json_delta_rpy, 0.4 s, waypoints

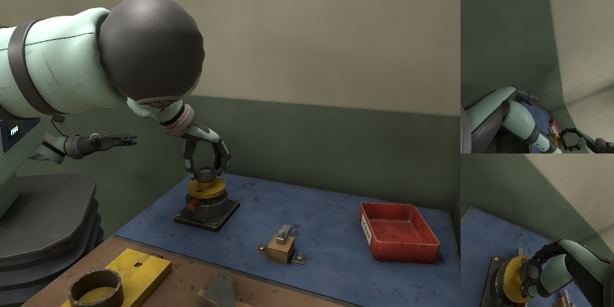R 421 -30 99, 0 0 -100, 95 30 0, 38, tips 13 14 105, 20 65 106, 5 65 106. L 220 210 104, 55 -78 31, -83 -49 24, 81, tips 13 10 103, 18 -89 104, 3 -90 105. Camera 362 -676 394, 16 92 -37, 98 -18 -3

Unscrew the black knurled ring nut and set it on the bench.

{"right": {"position": {"x": -0.1, "y": -0.3, "z": -0.2}, "rotation": {"roll": -0.3, "pitch": 0.6, "yaw": 30.7}, "grip": 0.24, "thumb": {"thumb_x": 2.1, "thumb_y": 22.6, "thumb_z": -5.4}, "index": {"index_x": -1.2, "index_y": -10.7, "index_z": -2.0}, "middle": {"middle_x": 0.0, "middle_y": -10.7, "middle_z": -3.1}}, "left": {"position": {"x": -0.3, "y": -0.3, "z": 0.3}, "rotation": {"roll": 0.0, "pitch": 0.0, "yaw": 0.1}, "thumb": {"thumb_x": 0.0, "thumb_y": -0.1, "thumb_z": 0.0}, "index": {"index_x": 0.0, "index_y": 0.1, "index_z": 0.0}, "middle": {"middle_x": 0.0, "middle_y": 0.1, "middle_z": 0.0}}}
